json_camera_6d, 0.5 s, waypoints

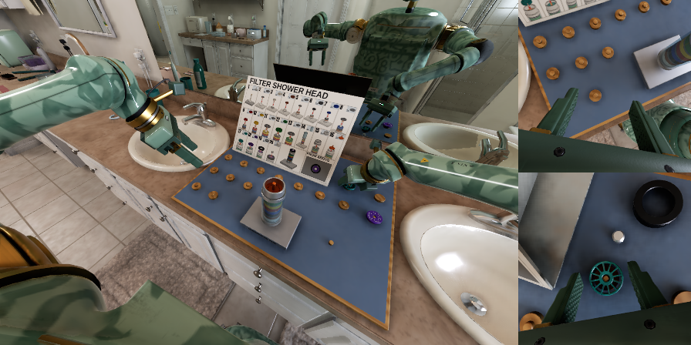R 317 35 607, 1 29 96, 100 1 -2, 56. L -167 -48 452, 43 49 76, 41 64 -65, 64. Base. Camera 493, 0 -71 -71
{"right": {"position": [0.317, 0.035, 0.607], "rotation": [0.015, -0.958, 0.286, 1.000, 0.011, -0.016], "gripper": 0.056}, "left": {"position": [-0.167, -0.048, 0.452], "rotation": [0.800, -0.594, -0.078, 0.413, 0.641, -0.647], "gripper": 0.064}, "base": [0.000, 0.000, 0.000]}

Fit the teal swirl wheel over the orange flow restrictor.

{"right": {"position": [0.314, 0.025, 0.596], "rotation": [0.015, -0.958, 0.285, 1.000, 0.011, -0.016], "gripper": 0.034}, "left": {"position": [-0.167, -0.048, 0.452], "rotation": [0.800, -0.594, -0.078, 0.413, 0.641, -0.647], "gripper": 0.064}, "base": [0.000, 0.000, 0.000]}
